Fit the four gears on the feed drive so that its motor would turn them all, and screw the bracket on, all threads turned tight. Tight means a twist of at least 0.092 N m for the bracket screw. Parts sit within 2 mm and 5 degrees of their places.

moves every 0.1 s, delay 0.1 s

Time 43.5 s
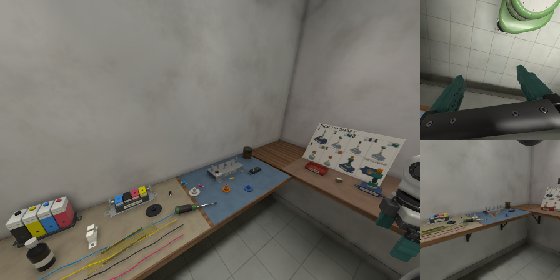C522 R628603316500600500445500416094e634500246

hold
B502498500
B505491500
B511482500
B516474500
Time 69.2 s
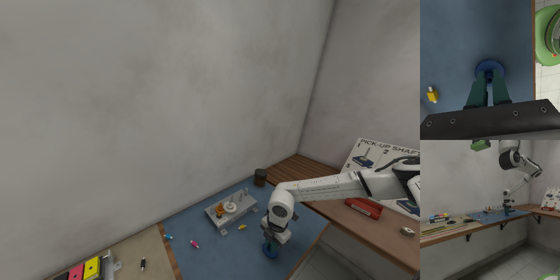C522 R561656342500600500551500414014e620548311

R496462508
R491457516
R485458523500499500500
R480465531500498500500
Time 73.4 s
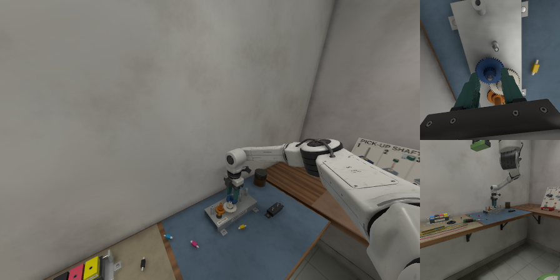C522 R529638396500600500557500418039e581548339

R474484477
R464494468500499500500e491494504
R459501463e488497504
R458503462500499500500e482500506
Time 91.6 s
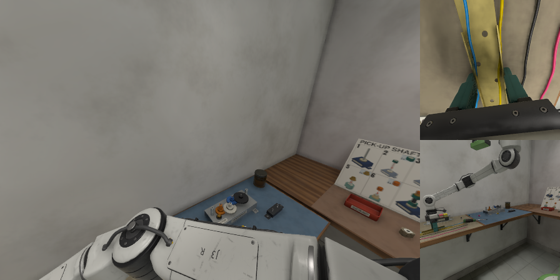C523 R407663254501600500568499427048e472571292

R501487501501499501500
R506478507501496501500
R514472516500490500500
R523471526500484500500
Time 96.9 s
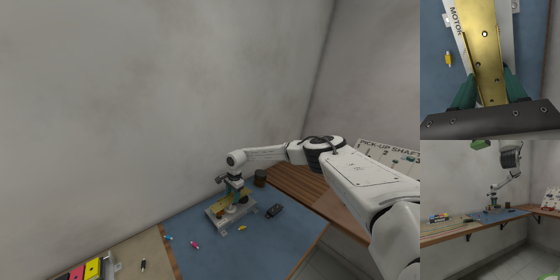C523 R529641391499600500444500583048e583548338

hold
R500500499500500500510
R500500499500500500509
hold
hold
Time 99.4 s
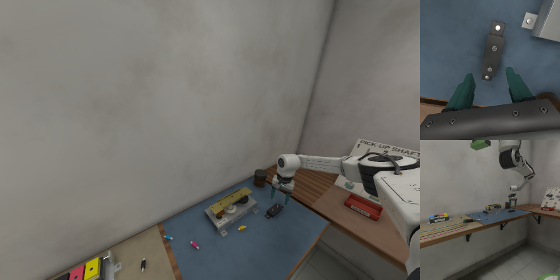C523 R593648393500600499417500556057e611554320

R500503500
hold
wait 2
R500504500500500500465
R500508500
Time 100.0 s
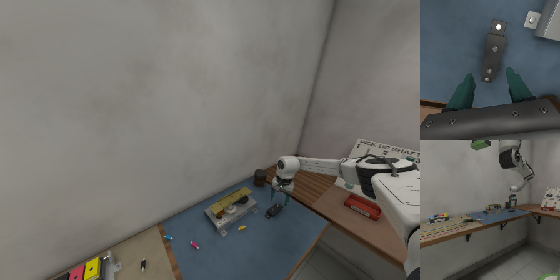C523 R593650393500600500417500556057e610556320

R500512500
R500512500501500500500
R500511500
R500509500
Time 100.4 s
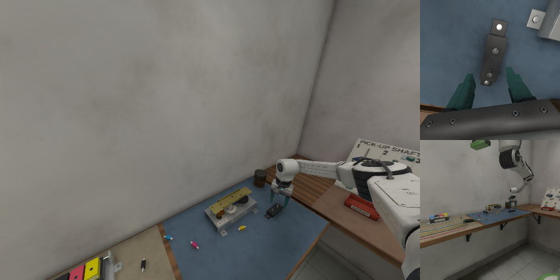C523 R593654393500600500417500556048e609560321

R500506500
hold
hold
hold
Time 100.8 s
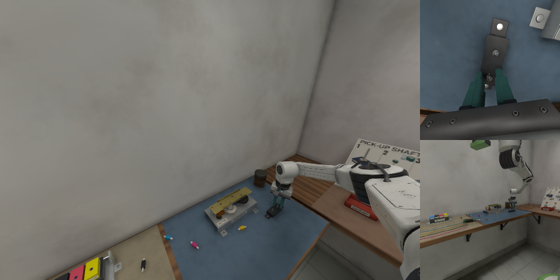C523 R593657393500600500417500556022e608561321

R500499500500500500477
hold
hold
hold
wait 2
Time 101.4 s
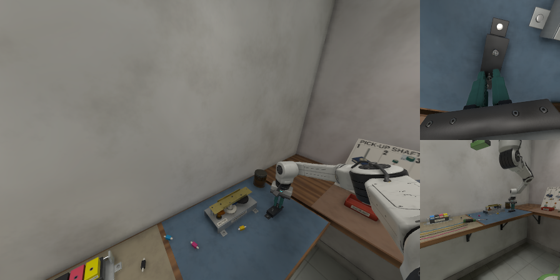C523 R593657393500600500417500556010e608561321

hold
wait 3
R500495499
R500488499
R499478500
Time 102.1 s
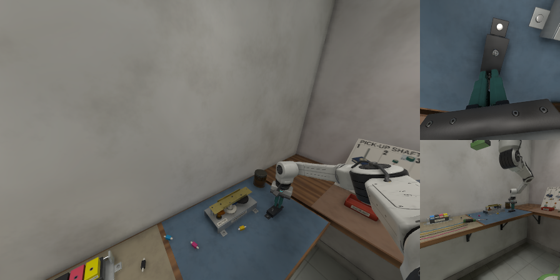C523 R593655393500600501417500556009e609559321

R497468501499499500500
R491461504499496500500
R483459507500492500500
R473465510500488500500
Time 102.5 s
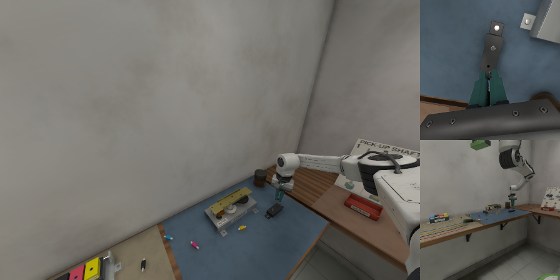C523 R590642394500600500415500553009e610550321

R466475512499485500500
R461486514499484500500
R459493515500483500500
R460498516501482500500
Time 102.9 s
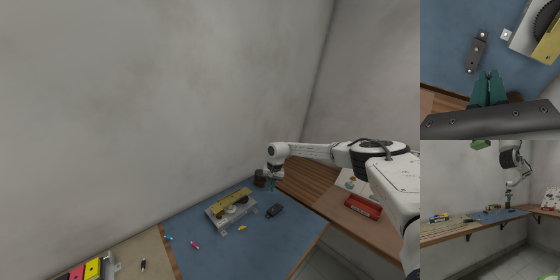C523 R578633399500600499407500536009e605547326

R460501516501482500500
R462502515500483500500
R465503513500485500500
R472505510500488501500
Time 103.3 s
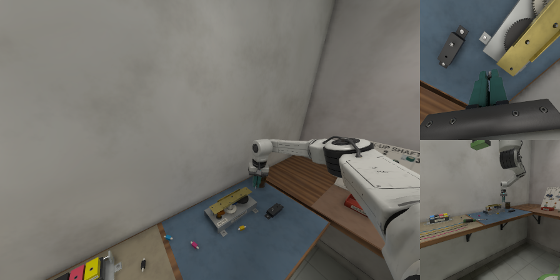C523 R561633405500600500401500511009e592548333

R482507506500492500500
R491506503500496500500
R496503502
hold
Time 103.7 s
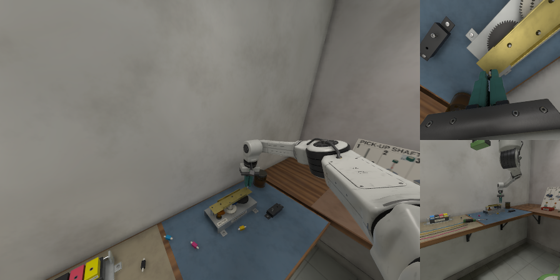C523 R553635409500600499400500498009e585551337

hold
hold
R501500499
R500502500501500500500
R500504500
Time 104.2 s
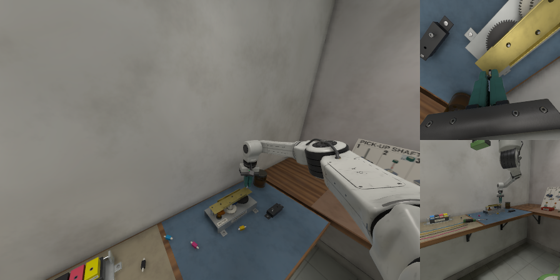C523 R552635409500600500400500498009e584552337

R500505500
R500506500
R500506500
R500506499
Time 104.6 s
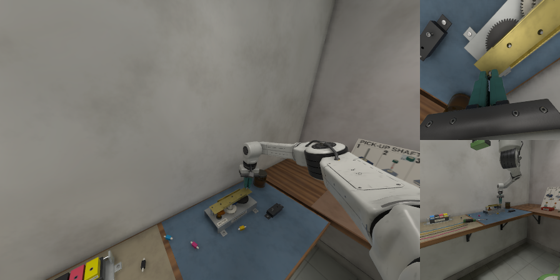C523 R552638409500600500400500498009e584553337

R500505499
R500506499
R500506500
R500505500
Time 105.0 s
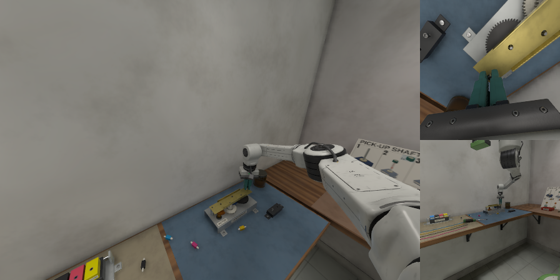C523 R552640409500600501400500498009e584554337

hold
hold
R500502499500518500500
R500502500500537500500
R500502500500549500500
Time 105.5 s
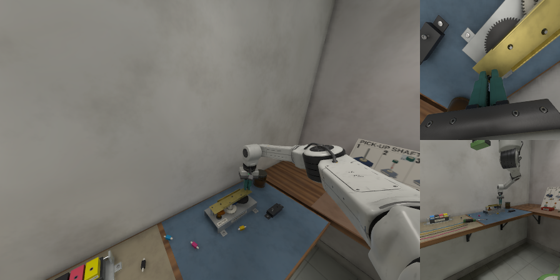C523 R552641409500600501400500507009e583555337

R500502500500555500500
R500501500500558500500
R500501500500558500500
R500501500500558501500
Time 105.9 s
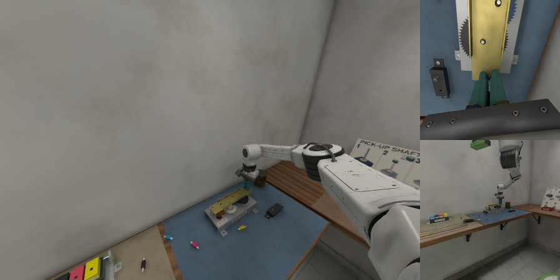C523 R552641409500600500432500574009e583554337

R500501500500559501500
R500501500500559500500
R500500500500558500500
R500500499500558500500
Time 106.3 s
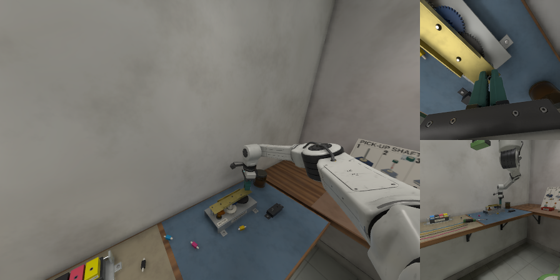C523 R552641409500600500509500600009e583554337

R500500499500558500500
R500500499500558500500
R500500500500558500500
R500500500500558500500
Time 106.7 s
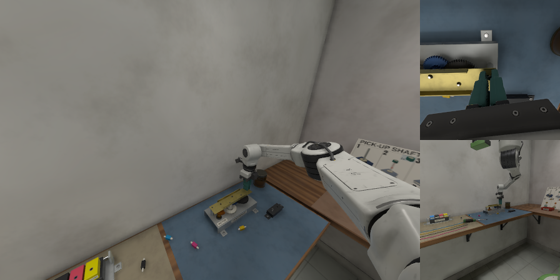C523 R552641409500600500580500560009e582553337

R500500500501558500500
R500500500501558500500
R500500499500558500500
R500500499500558500500
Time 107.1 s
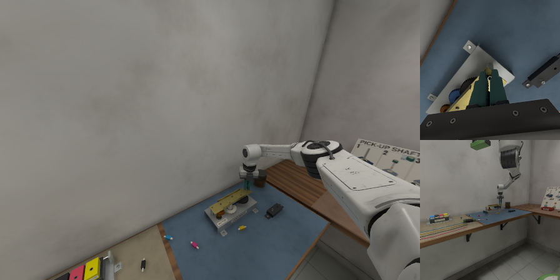C523 R552641409500600500598500481009e582552338

R500500499500558500500
R500500499500558500500
R500500500500558501500
R500500500500558501500
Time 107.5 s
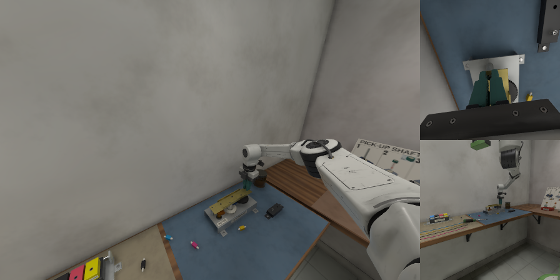C523 R552641409500600500543500410009e582551338

R500500500501558500500
R500500499500558500500
R500500499500557500500
R500500500500552500500
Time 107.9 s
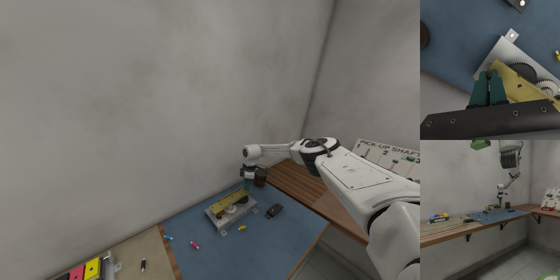C523 R552641409500600500471500404009e581550338

R500500500500545500500
R500500500501528500500
hold
R500500500500502500500
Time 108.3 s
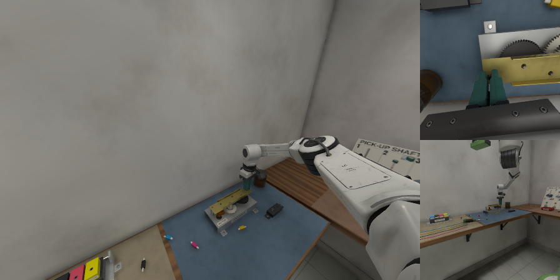C523 R552641409500600500420500440009e581549338

hold
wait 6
R500501500500500500510
R500501500500500500508
hold
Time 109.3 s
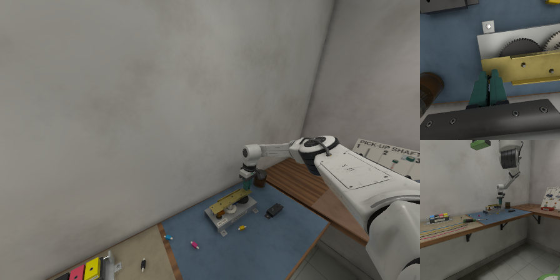C523 R552641409500600500420500440009e581549338

R500500500
R500499500500490500500
R500499500500473500500
R500500499500457500500
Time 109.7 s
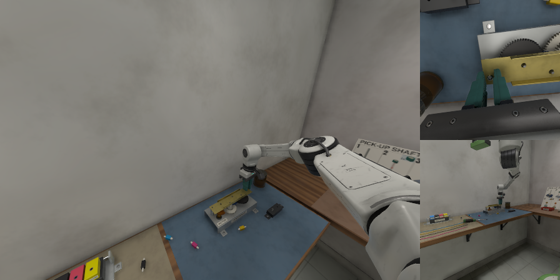C523 R552641409500600500423500436017e581550338

R500499499500448500500
R500499500500444500500
R500499500500442500500
R501500500500442500500
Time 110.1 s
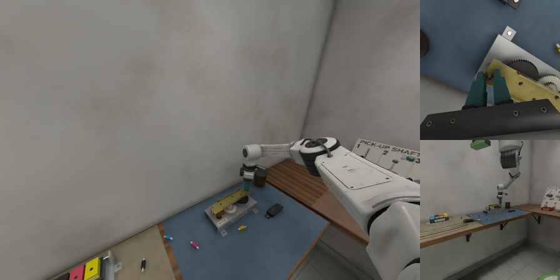C523 R552641409500600500482500402017e581551338

R500500500500442500500
R500499500501442500500
R500499500501442500500
R500499500500442500500
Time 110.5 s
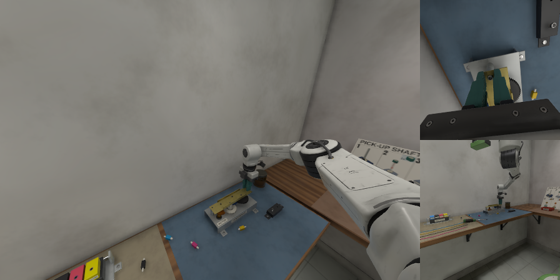C523 R552641409500600500561500421017e582552338

R500500500500442499500
R500500499500442500500
R500500500500442500500
R501500500500442500500
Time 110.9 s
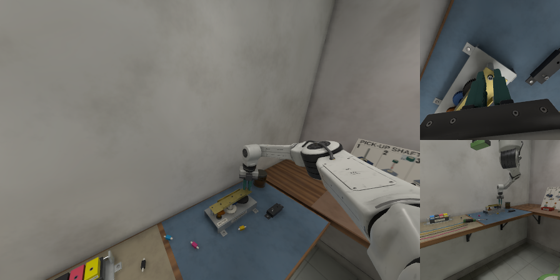C523 R552641409500600500600500492017e583553337

R500499500500442500500
R500499500500442500500
R500500500500442500500
R500500499500443500500
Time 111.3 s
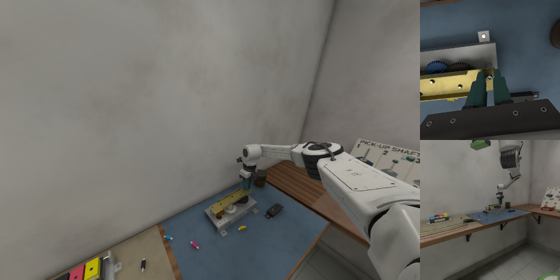C523 R552641409500600500565500576017e583554337

R500500499500443500500
R500500500500442500500
R500500500500442500500
R500499500500442500500
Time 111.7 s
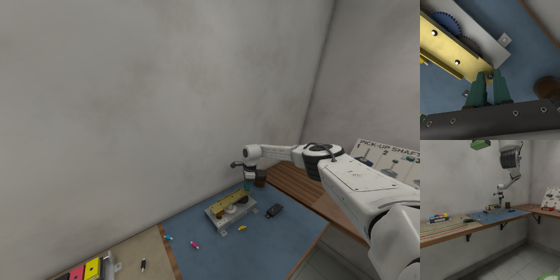C523 R552641409500600500488500599017e583555337

R500499500500442500500
R500500500500442500500
R500500500500442500500
R500500500500445500500
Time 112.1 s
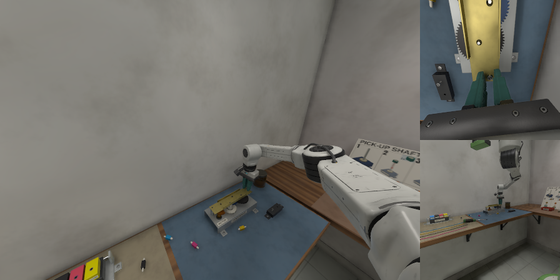C523 R552641409500600500425500566017e583555337

R500499500500450500500
R500499499500463500500
R500500499500481500500
R500500500
